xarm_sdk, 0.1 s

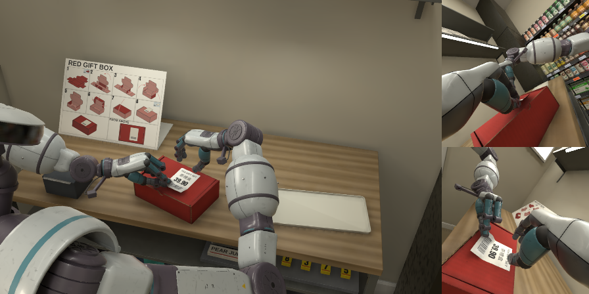R 748 -34 133, 2 37 -93, 8 93 37, 40, tips 21 28 153, 30 88 154, 6 88 154. L 658 2 103, 43 -65 -62, -35 51 -78, 0, tips 22 -48 153, 25 -64 155, 9 -54 83. Base. Camera -255 -677 1057, 72 38 -59, 48 -88 2
right.set_servo_cartesian([748.1, -34.2, 133.0, 158.3, -0.6, 175.4])
right.set_gripper_position(287)
right.move_thumb(21.4, 27.6, 153.2)
right.move_index(29.5, 88.4, 154.3)
right.move_middle(5.9, 87.8, 154.4)
left.set_servo_cartesian([658.2, 1.8, 103.1, -128.6, -0.5, -145.9])
left.set_gripper_position(0)
left.move_thumb(21.6, -47.7, 153.0)
left.move_index(25.0, -64.2, 155.0)
left.move_middle(8.8, -54.5, 83.0)
base.move(0.0, 0.0, 0.0)

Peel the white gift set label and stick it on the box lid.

right.set_servo_cartesian([748.7, -29.4, 131.7, 158.1, -0.3, 175.3])
right.move_thumb(21.5, 27.2, 153.2)
right.move_index(29.5, 88.5, 154.3)
right.move_middle(5.8, 88.0, 154.4)
left.set_servo_cartesian([658.0, 1.7, 103.3, -128.6, -0.5, -145.9])
left.move_thumb(23.4, -52.3, 151.8)
left.move_index(25.0, -60.6, 154.1)
left.move_middle(8.8, -54.5, 83.8)
base.move(0.1, 0.2, 0.0)
